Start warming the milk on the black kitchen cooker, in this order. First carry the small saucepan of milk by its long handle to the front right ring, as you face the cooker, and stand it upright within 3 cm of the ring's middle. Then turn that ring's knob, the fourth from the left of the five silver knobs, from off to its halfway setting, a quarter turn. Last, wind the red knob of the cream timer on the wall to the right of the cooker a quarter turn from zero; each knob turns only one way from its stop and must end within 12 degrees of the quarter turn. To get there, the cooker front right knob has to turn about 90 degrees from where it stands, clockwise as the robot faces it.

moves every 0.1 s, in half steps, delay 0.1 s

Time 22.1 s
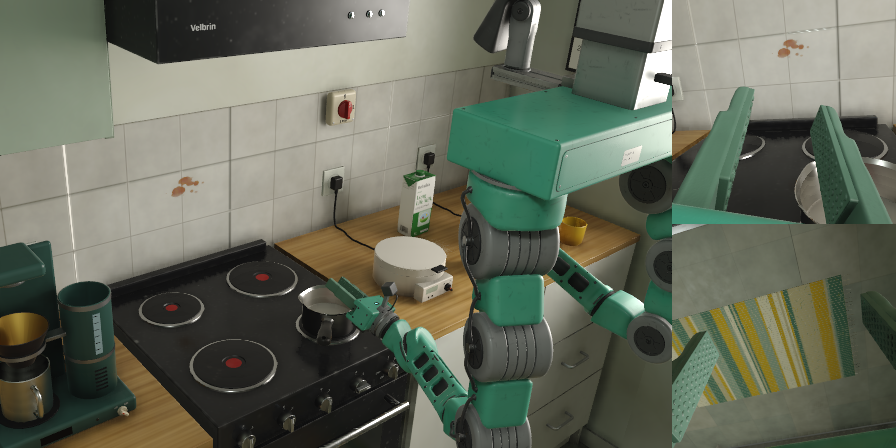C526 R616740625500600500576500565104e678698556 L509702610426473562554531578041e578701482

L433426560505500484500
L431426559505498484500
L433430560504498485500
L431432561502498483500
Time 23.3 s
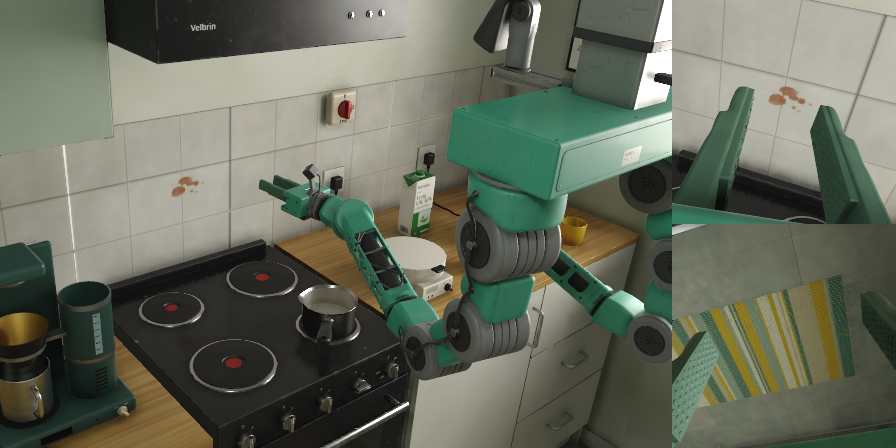C526 R616740625500600500576500565104e678698556 L467661646419493558557505582041e558688529

L456464538499498486500
L471478524
L488496511499500496500
hold
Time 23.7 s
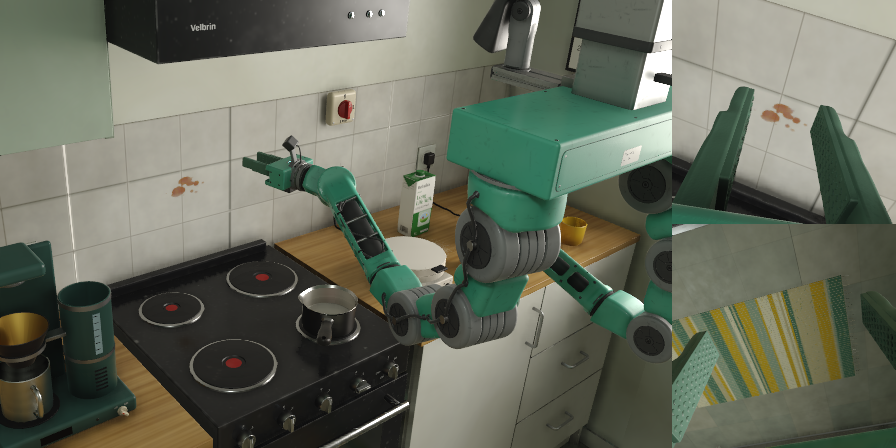C526 R616740625500600500576500565104e678698556 L459654653418499557557500582041e553681537

hold
hold
hold
B501498499
B506490494
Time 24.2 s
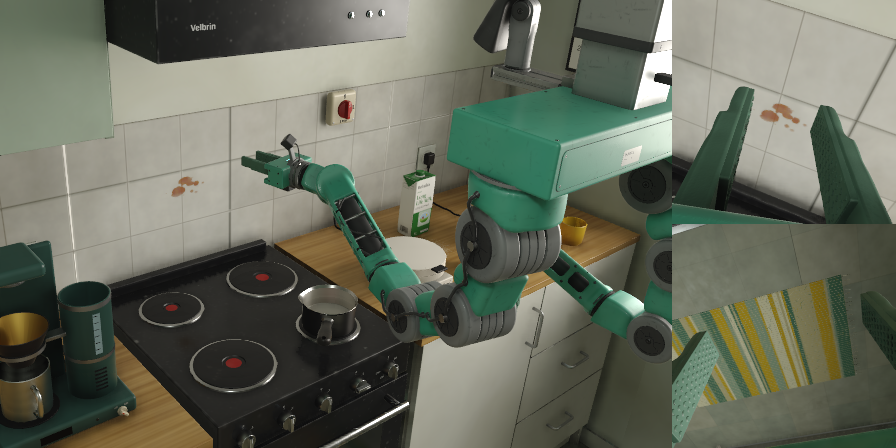C526 R616740625500600500576500565104e678698557 L459654653418500557557500582041e553681537

L500500503 B512480488
B518468481
B523458476
B527451472
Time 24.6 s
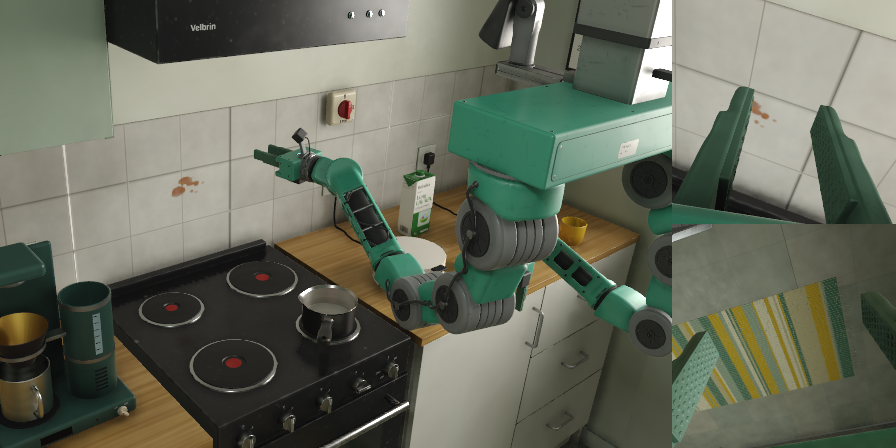C526 R623740635500600500578500562104e681698563 L467654669420500560560500580041e556681547

B530445468
B532441466
B533439465
B533441466
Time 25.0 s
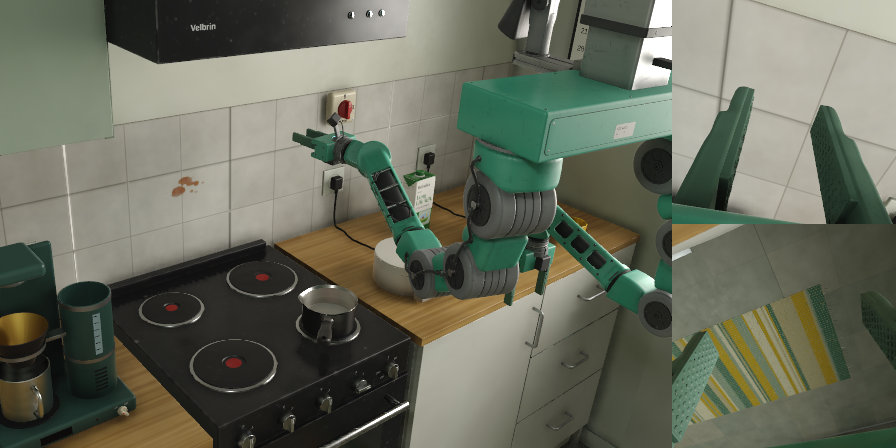C526 R645740662500600500584500554104e697698585 L494654712426500568568500574041e570681583

B531445468
B527451471
B523457474
B519466480
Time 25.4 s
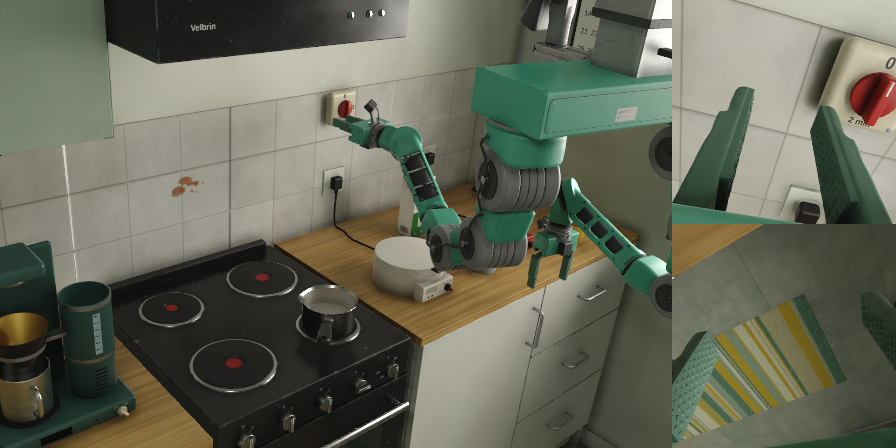C526 R665740682500600500589500546104e709698601 L519654745432500574574500568041e583681610

B514477486
B507488493
hold
hold
